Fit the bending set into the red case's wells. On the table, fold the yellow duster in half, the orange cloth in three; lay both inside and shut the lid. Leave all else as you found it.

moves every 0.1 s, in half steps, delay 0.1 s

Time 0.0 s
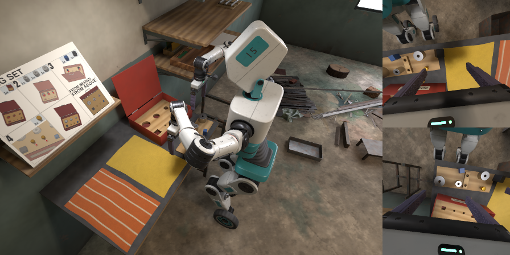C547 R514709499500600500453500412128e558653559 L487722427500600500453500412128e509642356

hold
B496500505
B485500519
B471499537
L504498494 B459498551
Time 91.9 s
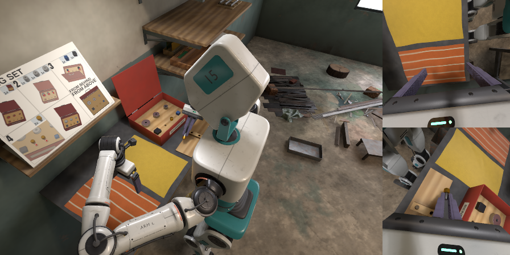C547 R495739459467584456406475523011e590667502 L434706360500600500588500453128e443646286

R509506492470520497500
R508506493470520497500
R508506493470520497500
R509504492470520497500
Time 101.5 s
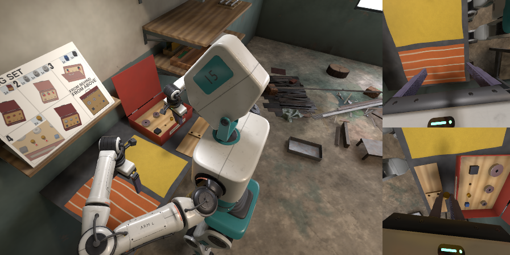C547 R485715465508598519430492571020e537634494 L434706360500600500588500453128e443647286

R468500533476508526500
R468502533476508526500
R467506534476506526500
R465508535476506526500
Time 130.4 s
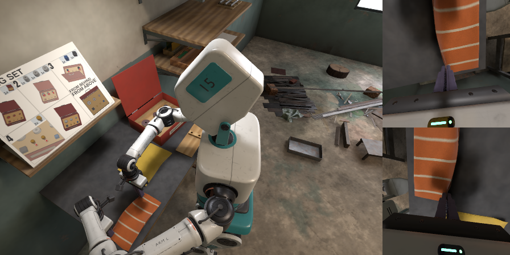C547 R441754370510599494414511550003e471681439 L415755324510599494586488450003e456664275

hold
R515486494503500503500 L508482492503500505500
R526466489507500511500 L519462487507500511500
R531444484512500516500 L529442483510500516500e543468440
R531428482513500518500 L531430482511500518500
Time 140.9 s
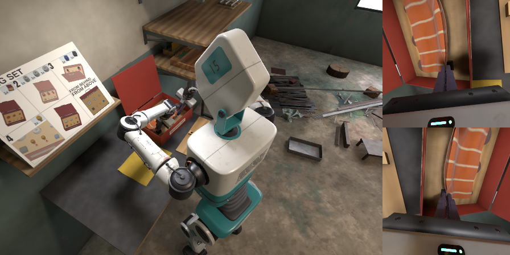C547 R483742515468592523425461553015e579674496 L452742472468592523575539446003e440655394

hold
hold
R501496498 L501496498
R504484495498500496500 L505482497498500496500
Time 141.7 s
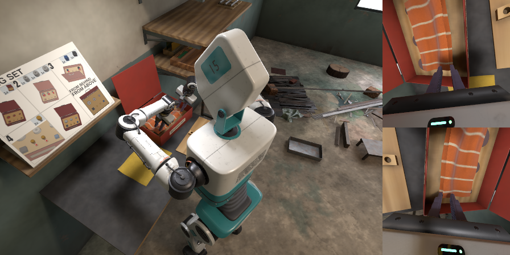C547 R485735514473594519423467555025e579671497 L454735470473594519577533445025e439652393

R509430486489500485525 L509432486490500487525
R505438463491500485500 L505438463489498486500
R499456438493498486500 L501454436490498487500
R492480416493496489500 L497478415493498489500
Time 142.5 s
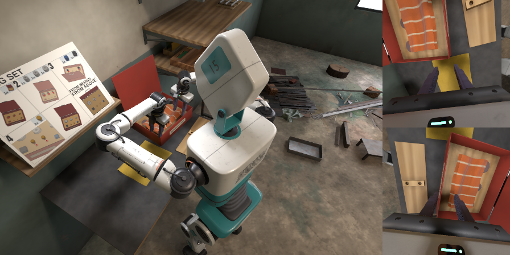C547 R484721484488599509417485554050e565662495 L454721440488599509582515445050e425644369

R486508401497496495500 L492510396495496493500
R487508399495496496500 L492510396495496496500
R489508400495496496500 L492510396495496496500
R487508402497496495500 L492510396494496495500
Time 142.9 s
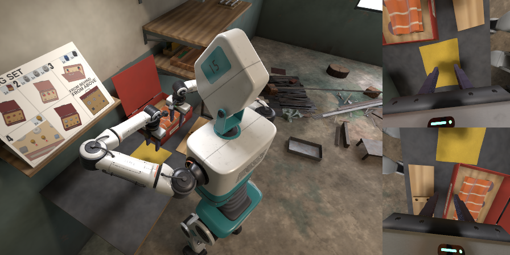C547 R481723465490599506416488553050e557662493 L452723420491599507584512447050e420644355

R486508401497496495500 L492512396494496495500
R486510401497496495500 L492512396494496495500
R488516405495498496500 L493516401497496495500
R488534423495498496500 L493534420497496495500e510526415
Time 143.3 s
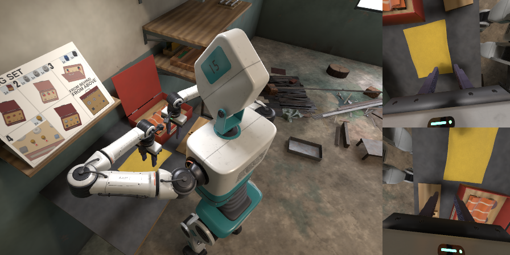C547 R478726441495600504414494550050e541664484 L451725395495600504586507449050e418650326

R492552444 L494554441e510528446
R494566467497498497500 L495566465496500499500e503526474
R495570481 L496570479497500497500
R496560489498500499500 L496558489
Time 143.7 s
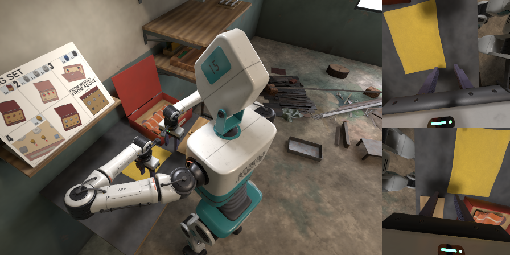C547 R476739432497600502413496550050e535671480 L450739386497600502587504450050e419656318

R496542492 L498542493
R498522496 L498524496
R500510500 L500510497
L500502500
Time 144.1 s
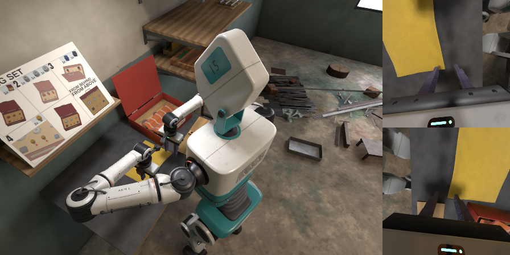C547 R476745431497600502413497550050e534674479 L449745384497600502587503450050e419658318

L500502500
R500500500
hold
hold
R500518503 L500518503
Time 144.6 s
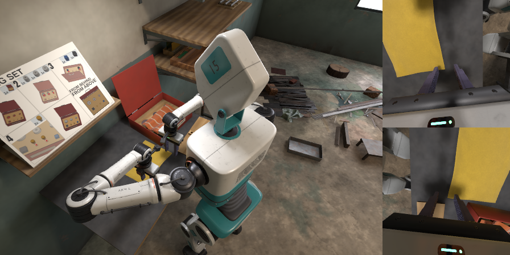C547 R476745431497600502413497550050e535674479 L449746384497600502587503450050e419659318

R501536506502500501500 L502534504
R499538504 L502536504502500501500
R500530503 L502530501
R500526500 L500526500
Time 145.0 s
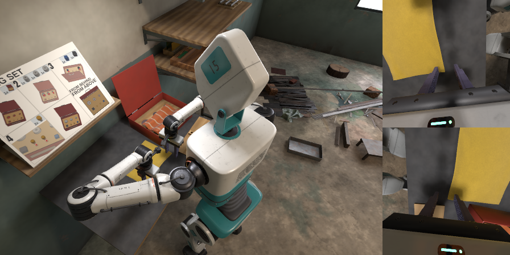C547 R476752432497600502413496550050e535678478 L449752385497600502587504450050e418661321

R499522502 L497522503
R491512505 L491512505
R481504510 L481504510
R476504514 L476504514
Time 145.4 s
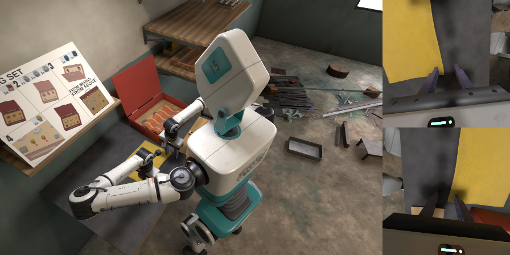C547 R475755432497600502413496550050e535679477 L449755386497600502587504450050e418662321

R473504514499500502492 L472504516500498500492
R473504514 L472504516e498494509
R476504514500500500484 L475504515502500501484e501492508
R484504510 L481504510
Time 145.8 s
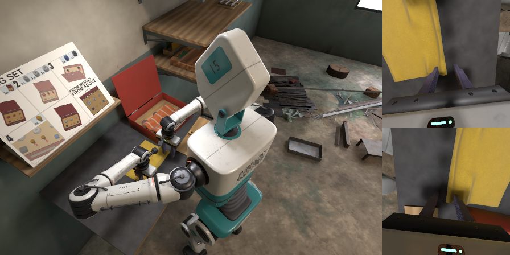C547 R470755435496600502413496550042e533678477 L444755388497600502587504451044e418662322

R489504507502500501493 L488504505500500500493
R488504508 L488504505500500500500
R489504507502500501490 L491504505500500500490
R489504507500500500490 L489504507500500500490
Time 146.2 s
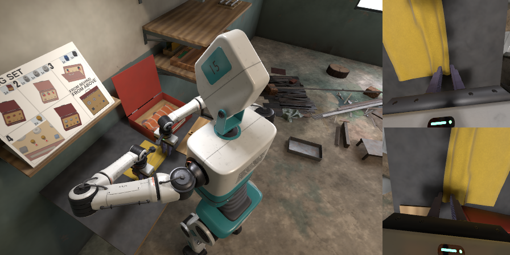C547 R467755437496600502413495549018e532679476 L441755390496600503587505451018e418661323

R489504507500500500492 L491504505500500500494
R489504507 L488504505
R488504508502500501491 L489504504500500500495
R488504508 L488504505500500500495
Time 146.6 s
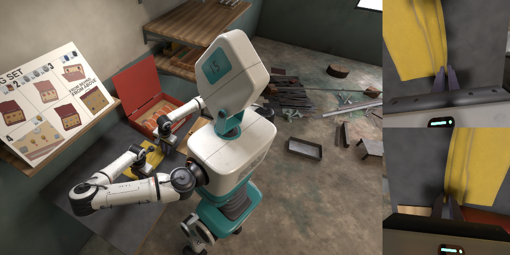C547 R466755437496600502413495549017e532678475 L440755391496600502587505450010e418661324

R488504508 L488504505
R487504510 L486504507
R487504510 L488504505
R490502510 L489502504
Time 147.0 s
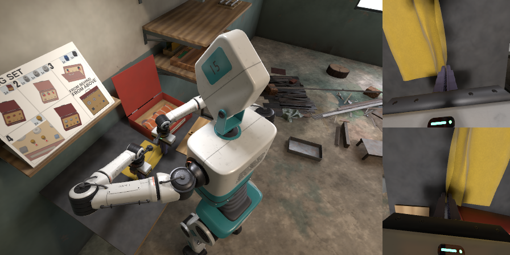C547 R464755438496600503413495549008e531678474 L438755392496600502587505450004e418661324

hold
R496500505 L494500501
hold
R499500502500500500495
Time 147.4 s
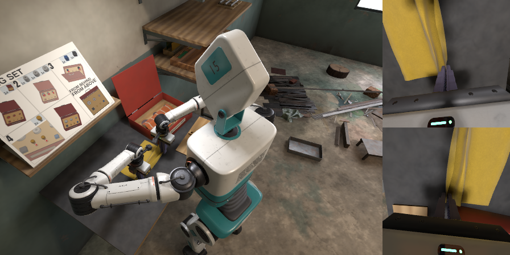C547 R463755439496600503413495549007e530678474 L437755393496600503587505450003e418661324

L498500499
hold
hold
hold
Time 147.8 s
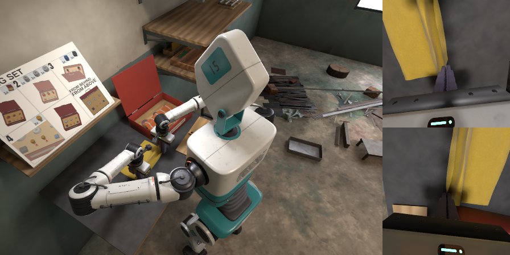C547 R463755439496600502413495549002e530678474 L437755393496600503587505450003e418661324

hold
R489482507 L491482505
R479460513 L477460512
R469440519 L468440517
R465426521 L466426519500500503500
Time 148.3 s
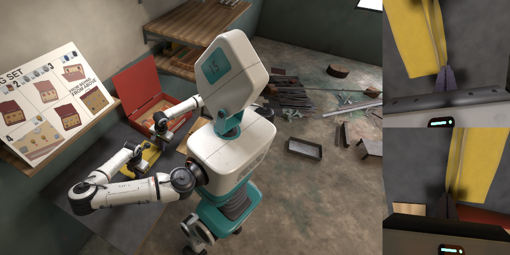C547 R460749441496600502413495549002e529674473 L433749394496600503587505451003e418658323

R468412517502500504500 L469412519
R473402514503500505500 L472404516502500504500e505462494
R476398514503500505500 L476398514503500505500
R479396513503500505500 L478394511504500508500
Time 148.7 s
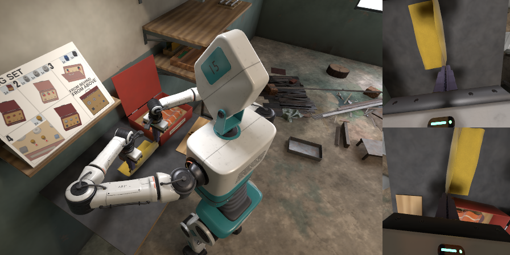C547 R454732444493600503413493549002e527666473 L427732398494600504587507451003e419653322

R480394512505500507500 L479394514504500508500
R483394514506502508500 L479396516504500508500
R490396518507504511500 L484396523505504509500
R497398523507506511500 L486396530505506512500e506456521
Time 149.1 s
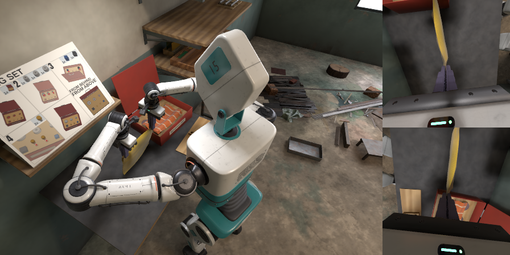C547 R449708447488599507414487549002e526653471 L423708401488599507586514451003e420646322

R504398527507510514500 L488398537507510514500e508452525
R510404529509512515500 L493406541509512515500
R511428524508510512500 L496428533507510514500
R507452516506506508500 L497452523505506509500
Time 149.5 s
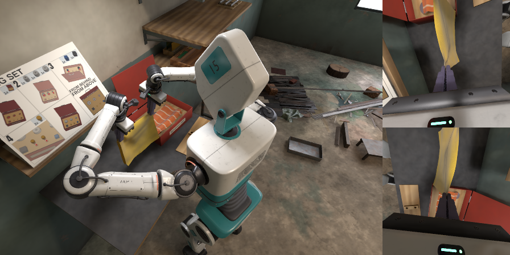C547 R450684453478596514420474554002e531640473 L420684409478596515580526446003e422635328

R502476510505504504500 L495476512
R499490504 L496490505
hold
L500498500
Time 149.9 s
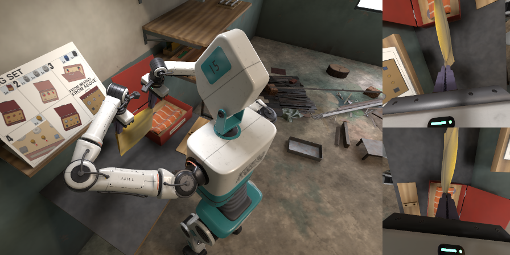C547 R451679455476596517422470556002e532638473 L420679412476596517578529445003e422634329

hold
L500500500
R500500500
hold
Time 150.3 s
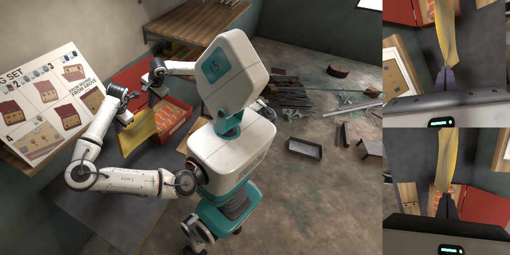C547 R451679455476596517422470556002e532638473 L420679412476596517578529445003e422634329

hold
hold
hold
hold
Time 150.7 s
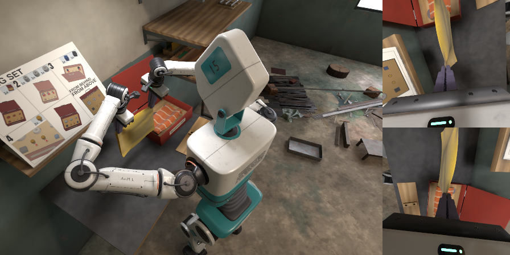C547 R451679455476596517422470555002e532638473 L420679412476596517578529445003e422634329

hold
hold
hold
hold
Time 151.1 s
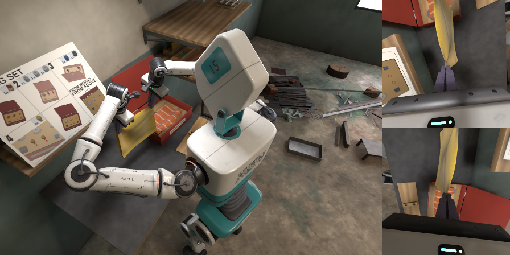C547 R451679455476596517422470555002e532638473 L420679412476596517578529445003e422634329

hold
hold
hold
hold
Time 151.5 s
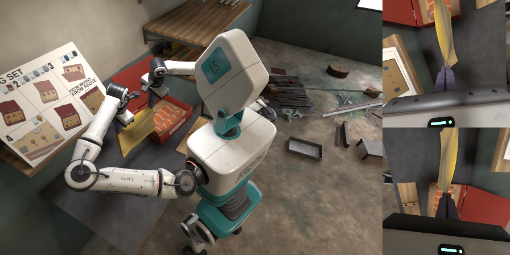C547 R451679455476596517422470555002e532638473 L420679412476596517578529445003e422634329

hold
hold
hold
hold
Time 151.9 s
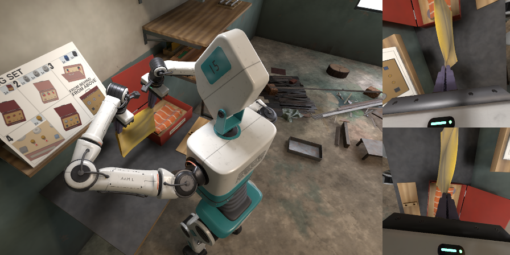C547 R451679455476596517422470555002e532638473 L420679412476596517578529445003e422634329

hold
hold
hold
hold
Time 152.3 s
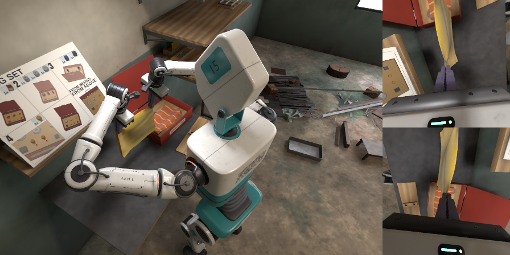C547 R451679455476596517422470555002e532638473 L420679412476596517578529445003e422634329

hold
hold
hold
hold
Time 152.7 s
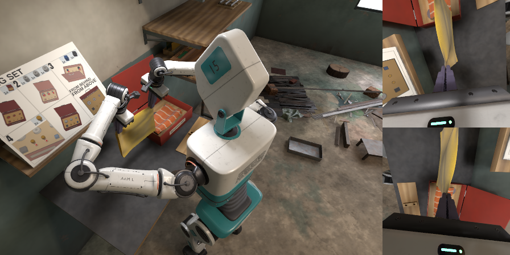C547 R451679455476596517422470555002e532638473 L420679412476596517578529445003e422634329

hold
R506500521500500503500 L505500522502502504500
R513500547503500505500 L512500549503502505500
R520500576505500507500 L520500576505500507500
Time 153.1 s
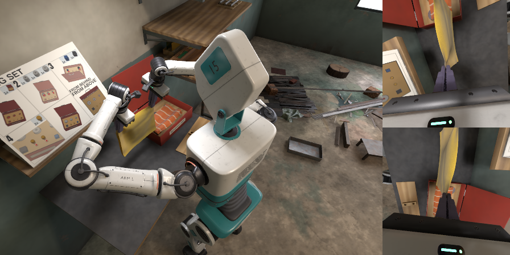C547 R452679460474595518423468555002e535638476 L421679417474595519577532444003e422633333

R525500596506502508500 L524500594507500511500
R526502604507502511500 L527500602508500512500e517472586
R528502605508500512500 L528500605510500510500e521476587
R526500604510500510500 L526500604510500510500e526484588
